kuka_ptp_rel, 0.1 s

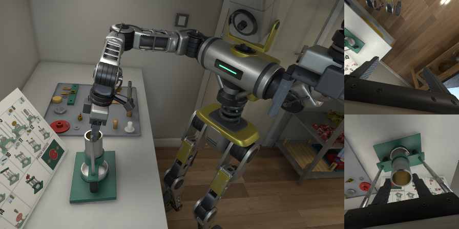R joints 92 30 -93 83 -98 87 -96, 540 -153 222, 16 -9 -98, 51 86 0, 54. L joints -22 140 40 72 132 -108 17, 415 342 535, 0 0 -100, 0 100 0, 110. Torso joints 454. Base. Camera 813 385 739, -62 -53 -57, -72 67 17

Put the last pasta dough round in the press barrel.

R: PTP_REL {A1 0.83, A2 0.01, A3 0.44, A4 -0.02, A5 0.61, A6 0.91, A7 -0.19}
